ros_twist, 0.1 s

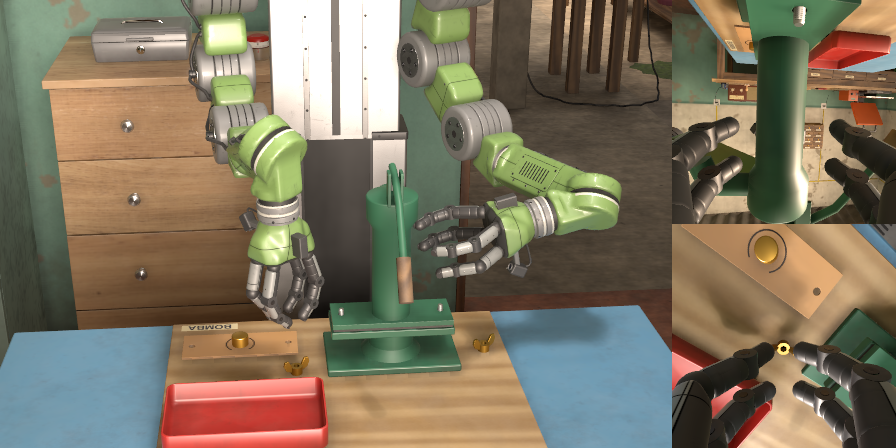R 509 -103 110, 1 5 -100, -62 78 3, 15, tips 19 -15 147, 18 16 146, -18 15 146, -18 -15 146. L 471 116 188, 15 -97 -20, 99 16 -2, 73, tips 19 44 147, 18 -44 146, -18 -44 147, -18 44 147. Base. Camera 1903 -97 864, -91 4 -40, 5 100 -1

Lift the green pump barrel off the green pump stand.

right_twist: {linear: {x: -0.015, y: -0.006, z: 0.044}, angular: {x: -0.10, y: 0.07, z: -1.42}}
right_gripper: {position: 0.015}
right_thumb: {thumb_x: 0.000, thumb_y: 0.000, thumb_z: 0.000}
right_index: {index_x: 0.000, index_y: 0.000, index_z: 0.000}
right_middle: {middle_x: 0.000, middle_y: 0.000, middle_z: 0.000}
right_ring: {ring_x: 0.000, ring_y: 0.000, ring_z: 0.000}
left_twist: {linear: {x: 0.003, y: -0.019, z: 0.017}, angular: {x: -0.22, y: -0.07, z: -0.05}}
left_gripper: {position: 0.073}
left_thumb: {thumb_x: 0.000, thumb_y: 0.000, thumb_z: 0.000}
left_index: {index_x: 0.000, index_y: 0.000, index_z: 0.000}
left_middle: {middle_x: 0.000, middle_y: 0.000, middle_z: 0.000}
left_ring: {ring_x: 0.000, ring_y: 0.000, ring_z: 0.000}
cmd_vel: {linear: {x: 0.000, y: 0.000}, angular: {z: 0.00}}
